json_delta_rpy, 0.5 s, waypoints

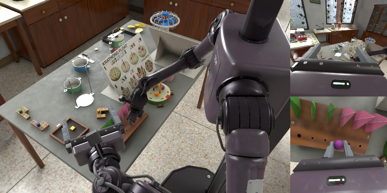R 460 -153 72, 25 -11 -96, -13 -99 8, 28. L 457 259 590, 57 -82 -7, -82 -58 0, 110. Base. Camera 246 594 1041, 13 -69 -71, -98 -19 0

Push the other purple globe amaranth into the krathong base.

{"right": {"position": {"x": -38.4, "y": -158.6, "z": 33.5}, "rotation": {"roll": -0.3, "pitch": 0.1, "yaw": -32.8}, "grip": 0.00}, "left": {"position": {"x": -0.5, "y": -0.8, "z": 0.3}, "rotation": {"roll": 0.1, "pitch": -0.1, "yaw": 0.0}}}
